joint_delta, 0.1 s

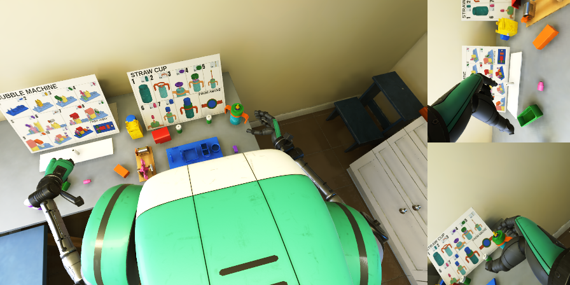R joints 13 42 -42 91 37 3 85, 519 -102 983, 32 92 -24, 94 -33 -1, 81, tips 15 -1 124, 21 95 125, 4 95 125, -13 95 122, -27 93 108. L joints -36 18 54 109 51 -47 -68, 231 641 963, 11 61 -78, -98 21 2, 70, tips 15 12 123, 15 -102 125, 7 -43 75, -10 -40 66, -21 -39 59. Torso joints 419. Base. Camera -17 25 1849, 44 4 -90, 9 -100 0

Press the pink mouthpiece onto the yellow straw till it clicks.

R500500500500500500500501t500500500i500500500m500500500r500500500l499503499 L509499494502475488523501t500500500i501497499m500500500r500500500l500500500 B500500500
